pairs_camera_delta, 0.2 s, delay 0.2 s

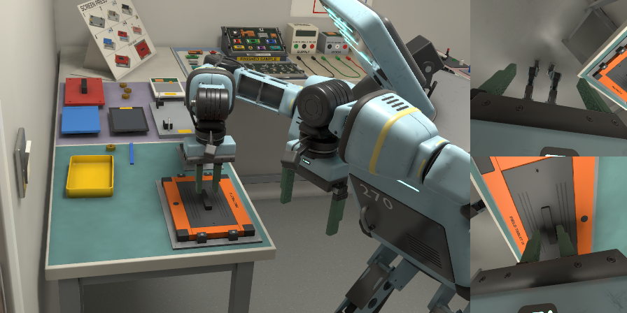R -66 71 1316, -8 89 44, -96 5 -27, 28. L 131 99 1006, -8 89 44, -60 -40 70, 110. Base. Camera 713, 8 -89 -44

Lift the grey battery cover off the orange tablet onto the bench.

R: position x=-1 y=+3 z=+2 rotation rx=-0.3 ry=+0.6 rz=+0.4 | L: position x=+0 y=+0 z=+0
